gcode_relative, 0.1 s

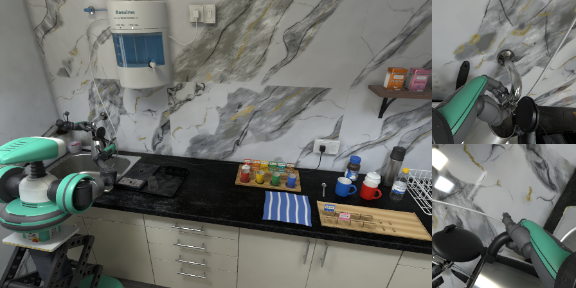R 784 106 152, 74 66 16, 66 -75 3, 0, tips 55 100 78, 22 36 61, 5 39 54, -12 39 53, -29 45 64. L 773 200 250, 7 -90 -43, -100 -9 2, 16, tips 13 -30 123, 26 -63 126, 5 -59 124, -10 -43 56, -22 -42 51. Base. Camera -787 -1073 1010, 88 18 -45, 20 -98 -1

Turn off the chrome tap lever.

T2 G91 G1 X0.0 Y0.0 Z0.0 A0.0 B0.0 C0.0 S1.5
T2 M100 (index) -0.4 0.4 -1.3
